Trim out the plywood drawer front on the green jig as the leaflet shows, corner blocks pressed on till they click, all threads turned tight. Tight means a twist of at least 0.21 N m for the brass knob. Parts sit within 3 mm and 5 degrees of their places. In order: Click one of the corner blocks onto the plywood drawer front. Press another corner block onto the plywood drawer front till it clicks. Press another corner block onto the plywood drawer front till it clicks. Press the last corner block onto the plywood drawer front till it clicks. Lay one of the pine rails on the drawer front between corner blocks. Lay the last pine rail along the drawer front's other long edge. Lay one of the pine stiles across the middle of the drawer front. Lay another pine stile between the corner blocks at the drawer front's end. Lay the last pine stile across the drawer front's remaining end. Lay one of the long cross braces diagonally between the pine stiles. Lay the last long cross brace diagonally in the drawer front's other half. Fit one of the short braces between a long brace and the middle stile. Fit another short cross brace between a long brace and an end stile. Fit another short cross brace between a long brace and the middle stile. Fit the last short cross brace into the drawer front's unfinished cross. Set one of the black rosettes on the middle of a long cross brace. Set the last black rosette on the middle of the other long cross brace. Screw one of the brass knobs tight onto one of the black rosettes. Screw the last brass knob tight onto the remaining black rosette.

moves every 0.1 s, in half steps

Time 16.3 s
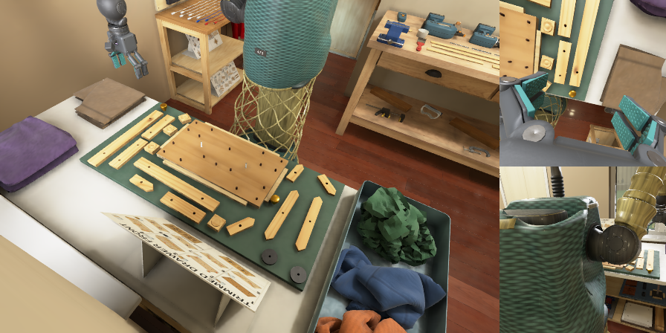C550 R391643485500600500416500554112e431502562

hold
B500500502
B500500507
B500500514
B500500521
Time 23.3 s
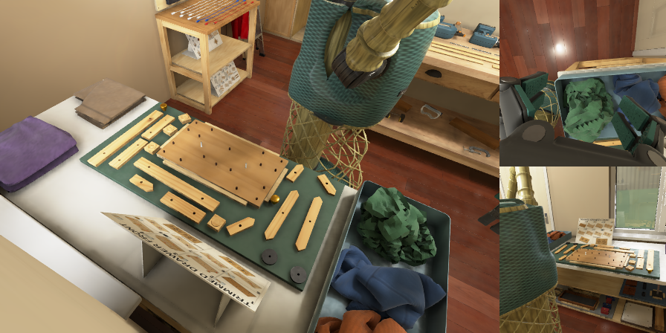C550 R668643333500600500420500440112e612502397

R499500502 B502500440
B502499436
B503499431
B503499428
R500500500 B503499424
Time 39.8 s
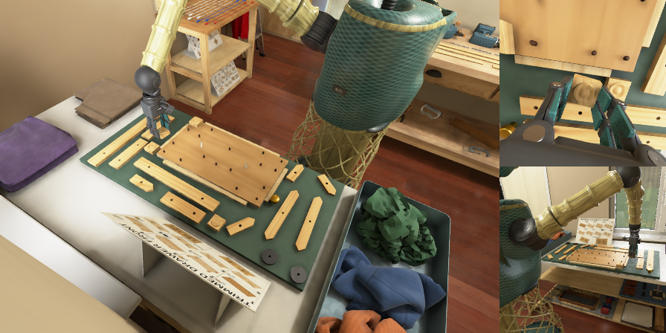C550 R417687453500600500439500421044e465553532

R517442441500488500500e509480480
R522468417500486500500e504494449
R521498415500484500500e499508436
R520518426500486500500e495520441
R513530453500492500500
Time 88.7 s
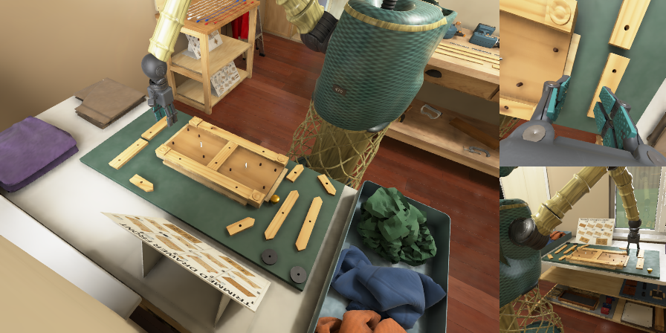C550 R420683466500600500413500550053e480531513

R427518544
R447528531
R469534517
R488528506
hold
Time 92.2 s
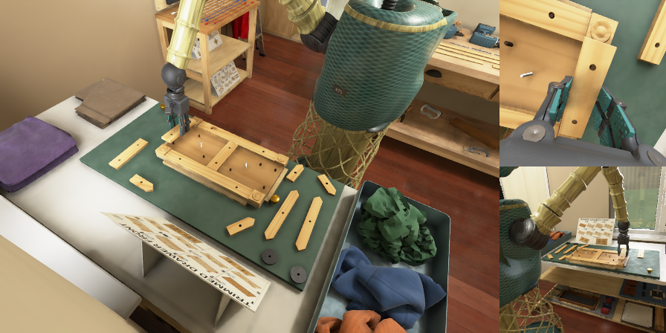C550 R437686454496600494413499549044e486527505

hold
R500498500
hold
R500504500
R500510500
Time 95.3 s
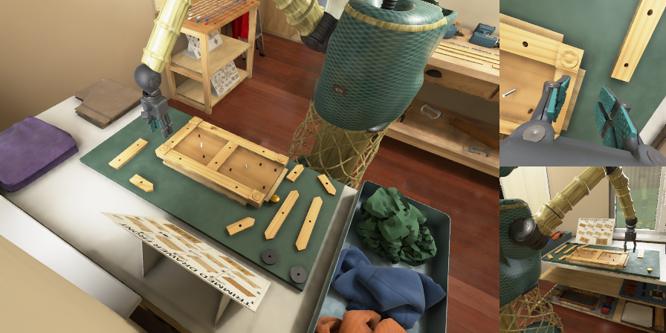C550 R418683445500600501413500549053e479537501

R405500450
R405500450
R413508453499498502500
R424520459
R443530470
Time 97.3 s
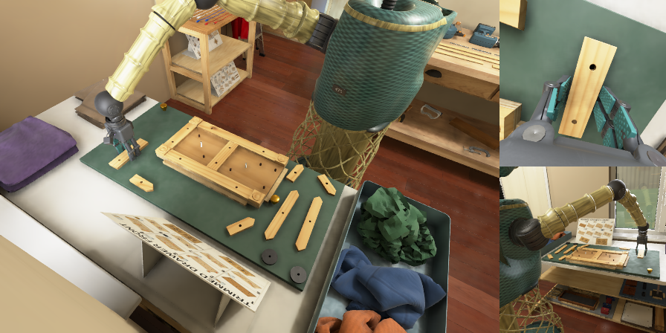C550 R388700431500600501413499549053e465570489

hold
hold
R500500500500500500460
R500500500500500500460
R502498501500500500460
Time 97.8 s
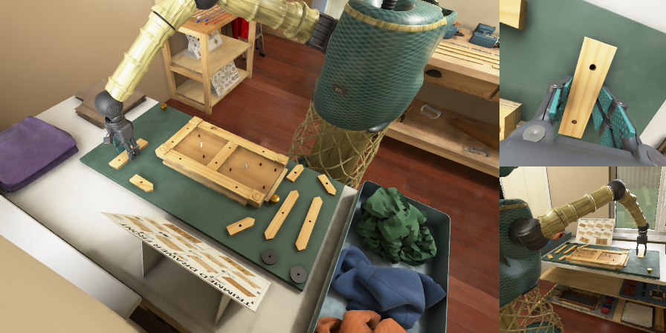C550 R388699430500600501413499548044e465570489

R502500501500500500490
R501496498500500500490
R501476498500500500490
R504450498
R518426498
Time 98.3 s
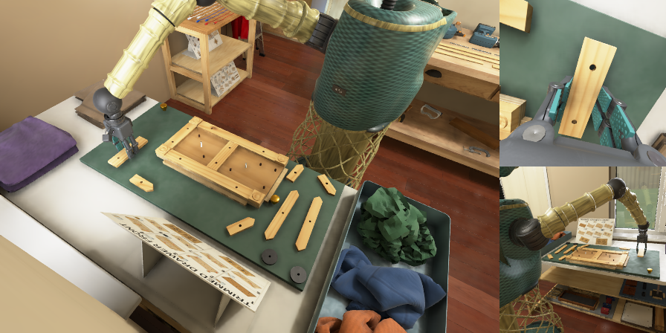C550 R389695430500600500413500549044e466566490

R536420494
R564438486500500500500
R590464480500500500500
R603486479500500500500
R605494479
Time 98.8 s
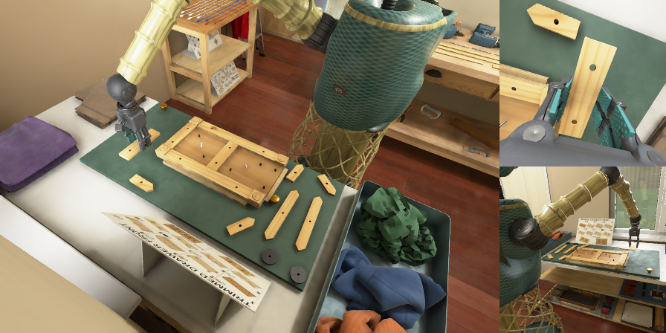C550 R407682426499600500413499549044e476547490

R605498479498500499500
R605500479
R605500479498500499500
R605498479
R605498479500500500500
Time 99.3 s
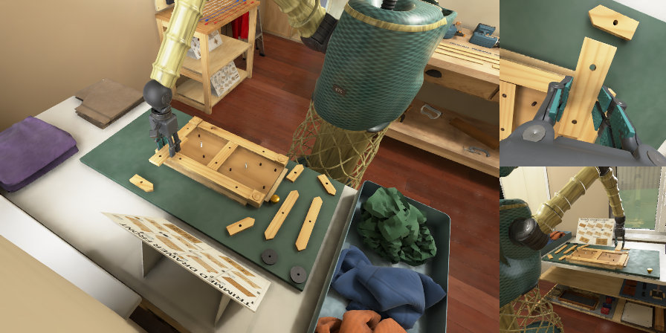C550 R436682420499600498413500549044e488534484

R605500479499500502500
R607500477
R605498479498500499500
R605498479498500499500e547474475
R604500480
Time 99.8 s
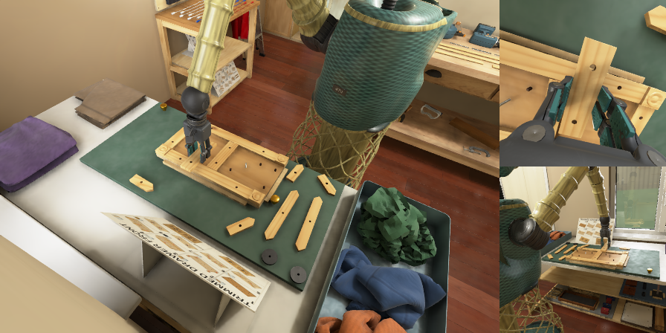C550 R465681414497600497413499549044e504525474

R604500478498500499500
R604500478
R604500478
R605500479497500500500
R605500479
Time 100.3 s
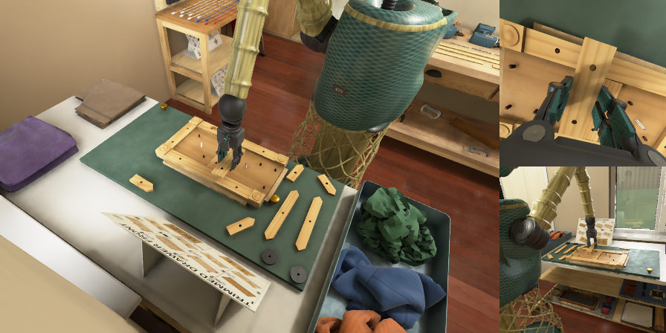C550 R493682408497600495413500549044e521519464

R604498480
R604500480
R603500479498502499500
R594504481
R583510483497500500500
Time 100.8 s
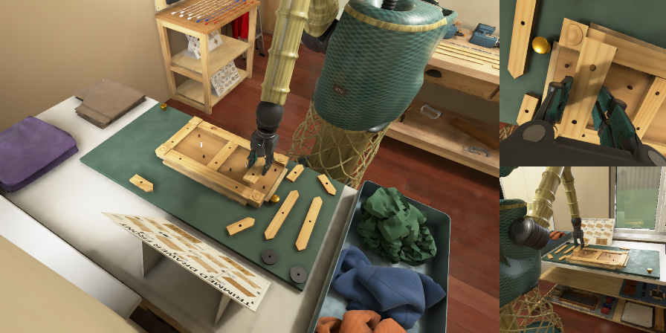C550 R521682402496600494413500550044e541516455

R560518488
R536522491
R515516496
hold
hold
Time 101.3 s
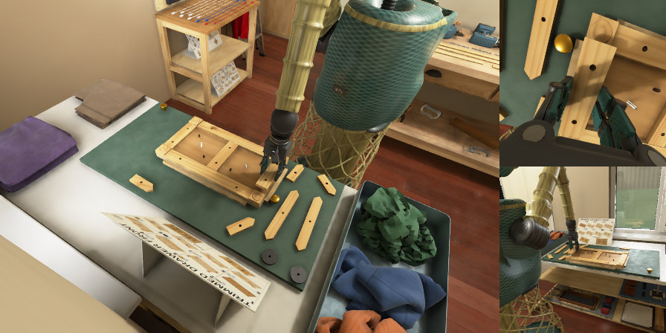C550 R530686400496600493413500550044e548518449

hold
R500506500
R498512499
R498516499
R500516500
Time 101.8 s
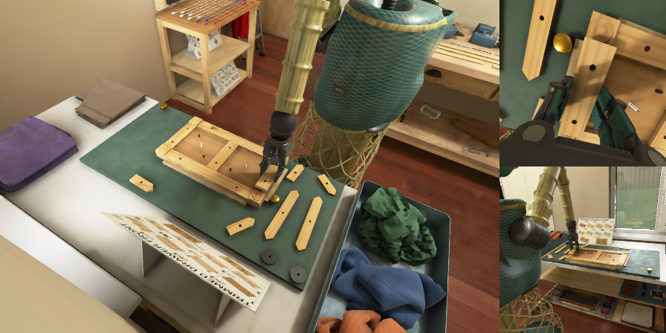C550 R530688400496600493413500549044e547519448

R502510504
R504504505503500500500
R500506503508500496500
R500514500513500492500
R500518497510500492500
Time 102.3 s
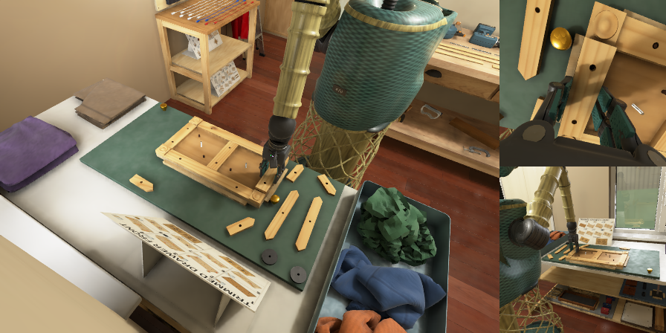C550 R530691400499600498413500549044e544522446

R501520496504500498500
R502514497
R504510498
hold
hold
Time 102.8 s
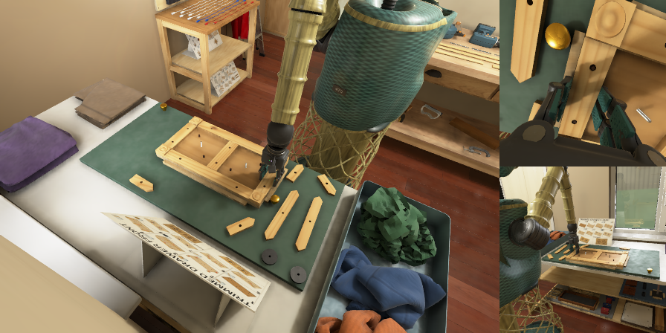C550 R530695400500600500413500549044e543525443

hold
R501500498500500500510
R501500498500500500509
hold
hold
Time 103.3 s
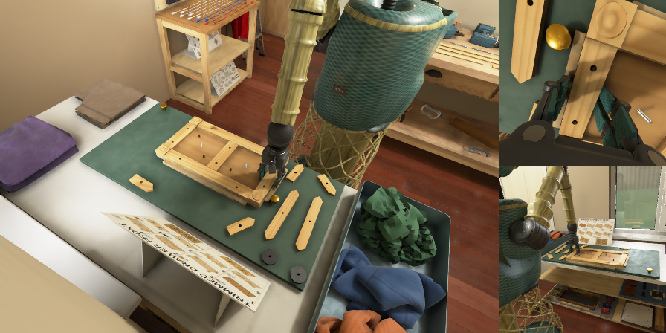C550 R530695400500600500413500549053e543525443

R502496501
R503476500
R505454493
R520444475
R538448453500498500500e526476516
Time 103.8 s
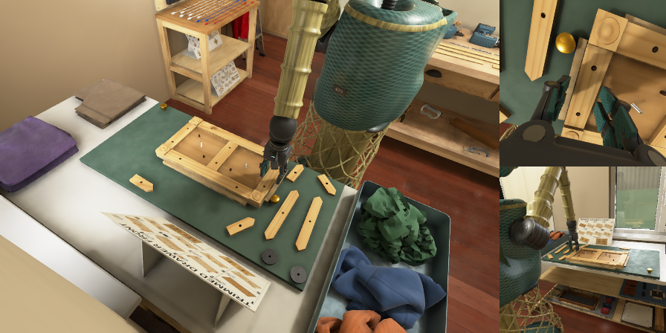C550 R531688399500600500413500549053e546520447

R554466430e514496498
R562488419501498498500e498518482
R565500414501496498500e487532474
R565502414e484536471
R567500415498498499500e486538468
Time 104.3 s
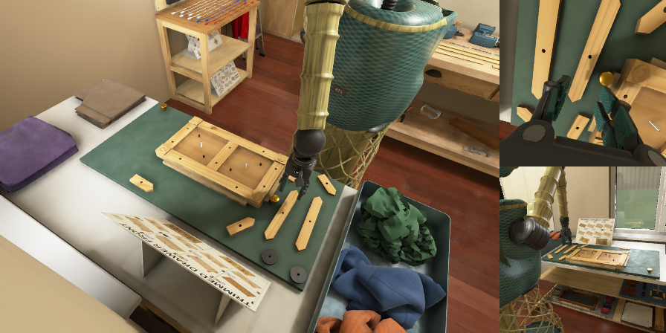C550 R548682376500600501412499547053e547525443

R566502417498498499500e492540463
R559512424500498500500e490546461
R549524437500498500500e482552463
R533534460498498499500e475550470
R517534480e473540479
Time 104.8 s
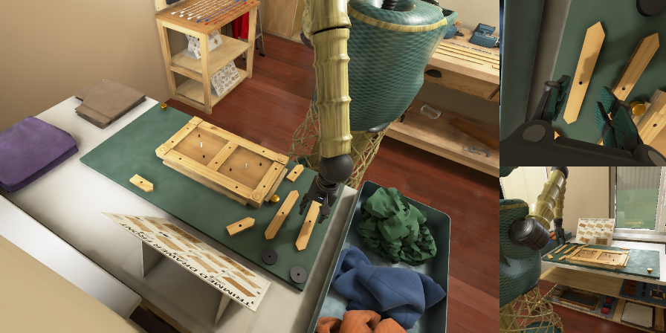C550 R563686358500600501411499546053e543538433

R506522492e482524490
Re494506498
hold
hold
hold
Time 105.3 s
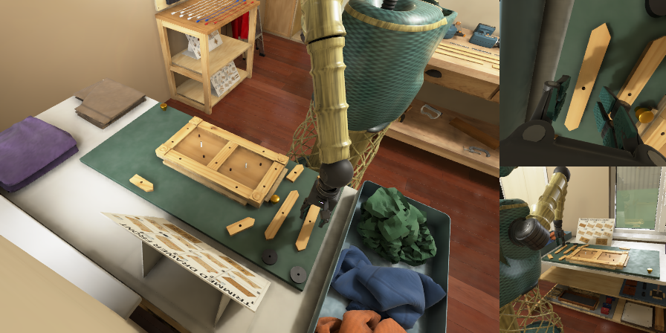C550 R563689356500600500411500545053e541541431

hold
R499518502500500500489e485516494
R499536502e474532489
R497542500e480534486
R498536499e481530489
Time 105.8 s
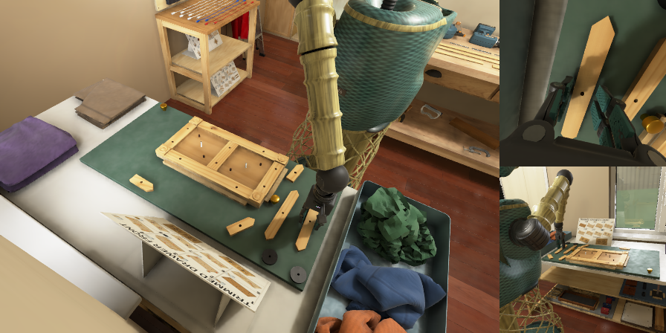C550 R563696357500600501411500545042e537546429

R502522501e480522493
R502512501e484514498
Re490506500
hold
hold
hold
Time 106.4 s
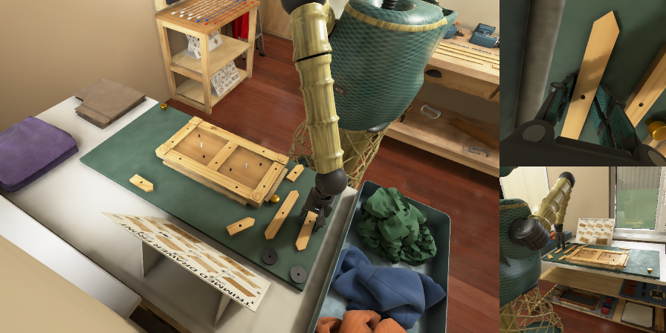C550 R563699357500600501411500545042e534550428

R499500502499500502460
R500500500499500502460
R502500501500500500464
R500500500
R499488502
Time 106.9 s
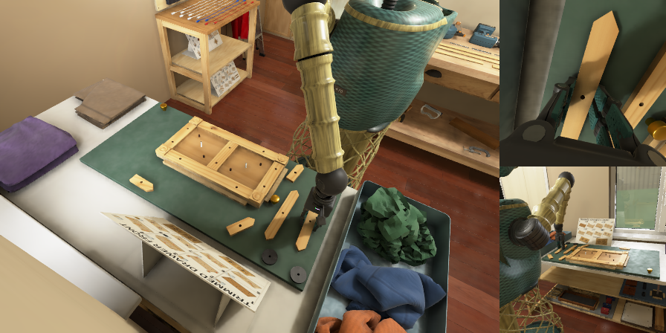C550 R563699357500600500411500545033e534549428

R499464502
R493442507500502500500e485464531
R480426515500504500500e476452544
R461432531500508500500e470450553
R438456549500514500500
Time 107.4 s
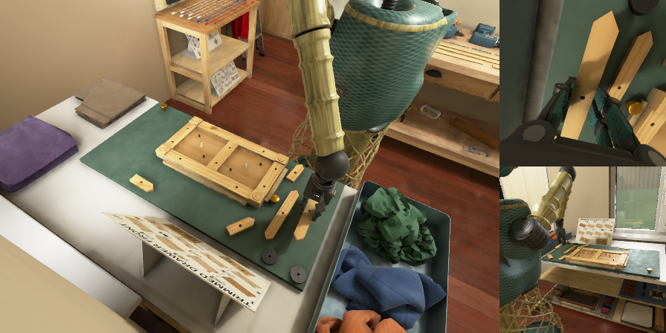C550 R558684361499600500413500549033e530539438

R423480561500518500500
R418492565500520500500
R418498565500520500500e458476549
R420500566502518501500e457480548
R417498566502518501500e463480550
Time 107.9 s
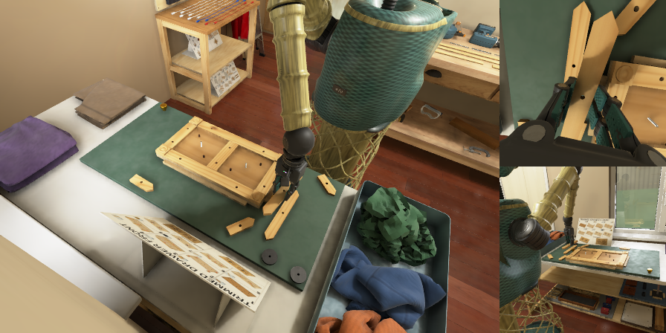C550 R537682378500600499423500563033e520530452

R418498567502518501500e467480550
R418500567500520500500e465482549
R417500566499520502500e467482550
R418498565500520503500e467486550
R418498567502518501500e467488550
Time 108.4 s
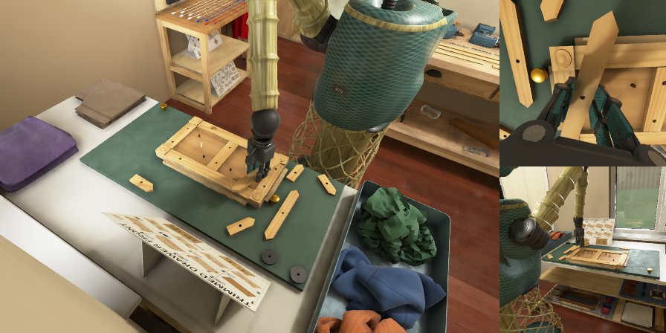C550 R514682397499600499435500576033e510526466

R420498566502518501500e469490551
R418500565502520501500
R418500565499520502500
R418498565499518502500
R418498567502518501500e468496556
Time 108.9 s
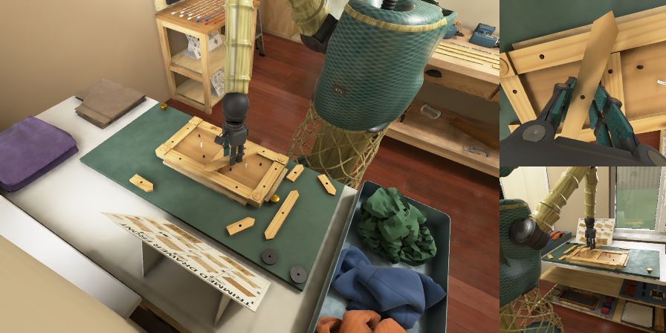C550 R492682415499600498450501587033e501523481

R418498567502520501500e467500557
R417500566500520503500e468500556
R420500566500518503500
R425500562502518501500
R430504554502516501500
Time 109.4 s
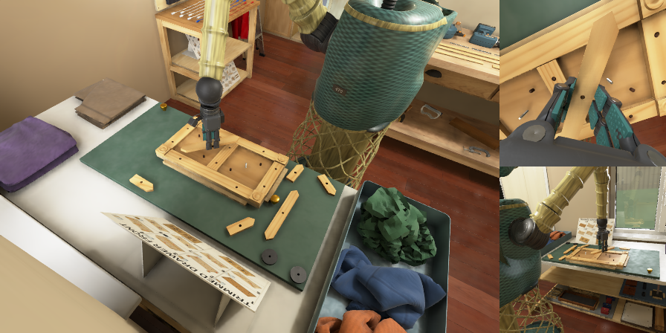C550 R470682433498600499466500594033e491524497

R443508543500514500500
R462516530499510502500
R480516518e490510503
R494508505
hold
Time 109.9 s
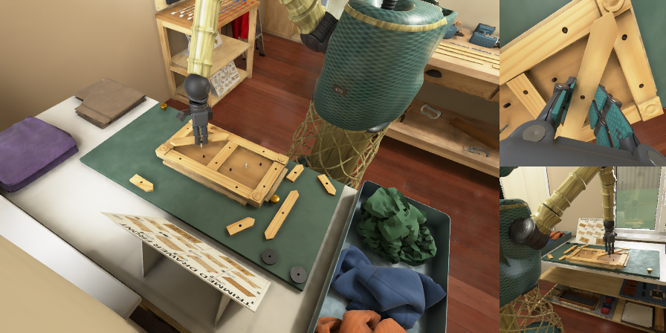C550 R460685441497600499473500596033e487527502

R500498500
hold
R500504500
R502512501
R502518501
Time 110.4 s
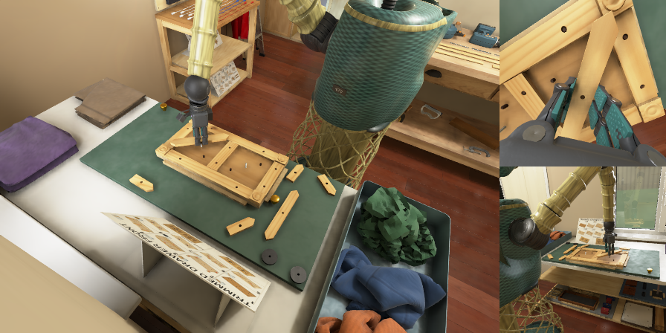C550 R460687441497600499473500596033e487527501

R502520501
R500520500
R501520498
R503514500
R504506501
